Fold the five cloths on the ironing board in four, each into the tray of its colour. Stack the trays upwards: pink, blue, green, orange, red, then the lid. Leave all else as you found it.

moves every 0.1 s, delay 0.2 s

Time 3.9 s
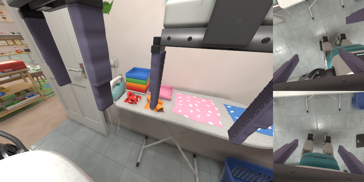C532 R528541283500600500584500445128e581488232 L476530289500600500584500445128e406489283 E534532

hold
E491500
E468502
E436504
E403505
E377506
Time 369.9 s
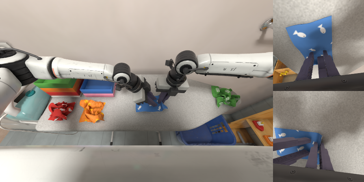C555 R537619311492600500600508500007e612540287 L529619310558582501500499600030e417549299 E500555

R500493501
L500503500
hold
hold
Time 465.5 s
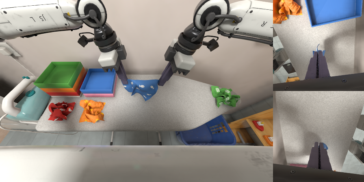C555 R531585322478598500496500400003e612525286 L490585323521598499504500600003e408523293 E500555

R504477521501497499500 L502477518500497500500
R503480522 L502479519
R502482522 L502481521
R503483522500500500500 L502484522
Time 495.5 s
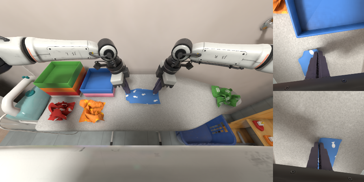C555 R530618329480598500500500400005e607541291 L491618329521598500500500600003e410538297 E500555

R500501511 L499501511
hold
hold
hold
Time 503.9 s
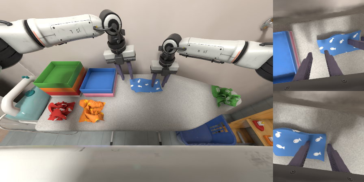C555 R536621340497600500600503500055e598542296 L490602339514599500599486500039e417534299 E500555

R500502500500500499493
R499502500
R497502500500500500486
R495502500
R497503500500500500492
R496503500
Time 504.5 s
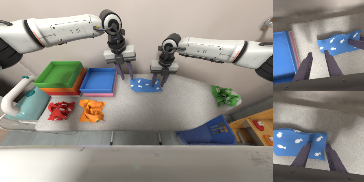C555 R536621340497600500600503500041e597542297 L490602339514599500599486500039e417534299 E500555

R496502500500500500492
R495502500500500501500
R496503499499500501493
R495503499
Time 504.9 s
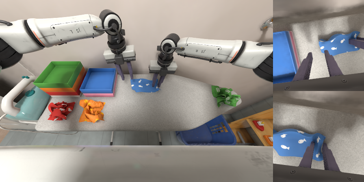C555 R534621341496600500600504500025e597542297 L490602339514599500599486500039e417534299 E500555

R494503500500500502491
R494502500
R494503500500500502494
R494503499500500502494
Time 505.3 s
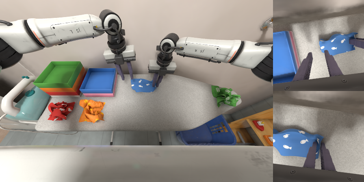C555 R532621341494600500600506500012e596543297 L490602339514599500599486500039e417534300 E500555

R496502499
hold
hold
R498502500
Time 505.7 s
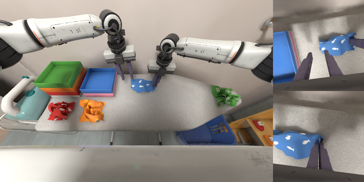C555 R531621341493600500600507500004e596543297 L490602339514599500599486500039e417534299 E500555

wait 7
R501500500500499500510
R504498499500499500526
R506497500500500500500
R507496500500500500540
R508497500
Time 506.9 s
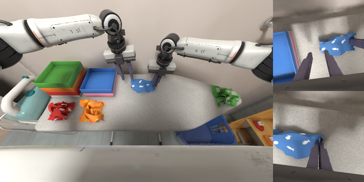C555 R532620340493600500600507501012e597543296 L490602339514599500599486500039e417534299 E500555

R508497500500500500512
R507498501
R506498500
R504499500
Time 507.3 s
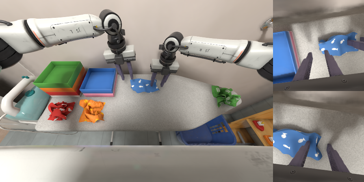C555 R536619340493600500600507501055e600542295 L490602339514599500599486500039e417534299 E500555

hold
hold
hold
hold
hold
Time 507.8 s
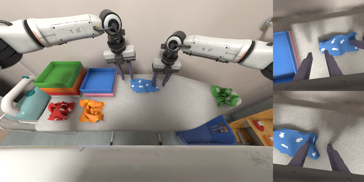C555 R537619340493600500600507501055e600542295 L490602339514599500599486500039e417534299 E500555

hold
R500501499
hold
R500500500
hold
R500499500500501500500 L500500500500499500503
R502492500499503499500 L500500500499496502500
R505484500499506498500 L499500500498492505504
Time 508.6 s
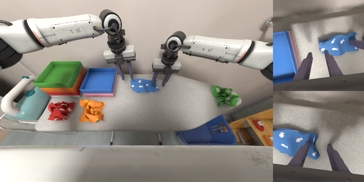C555 R537619340493600500600507500055e601542295 L490602339514599500599486501039e417534299 E500555

R506481501499508497500 L498500499498489506500
R506482500498508497500 L498500499498488506500
R506485500498509497500 L498500500498487506500
R506488500498510497497 L499500499497487505500
